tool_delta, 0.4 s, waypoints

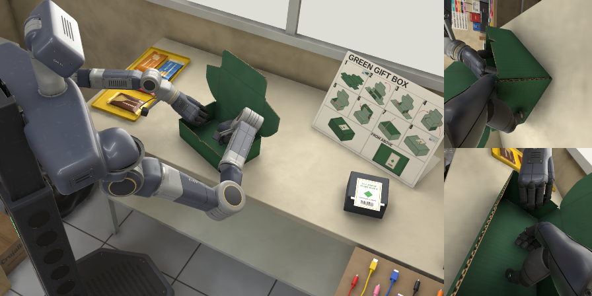R 36 1245 1251, 2 100 1, -49 0 87, 50, tips 15 14 124, 20 79 126, 4 79 125, -12 80 122, -27 82 109. L -61 1231 1371, 49 77 41, -62 -2 78, 4, tips 12 -35 123, 20 -54 123, 4 -53 125, -13 -54 120, -27 -53 109. Base. Camera 1263, 1 71 71, 100 -2 0

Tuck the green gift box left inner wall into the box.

R499496516505500500501t500500500i500503500m500500500r500500500l500499500 L515495518501502500496t504484495i500504498m501506498r500501500l500500500 B500500500
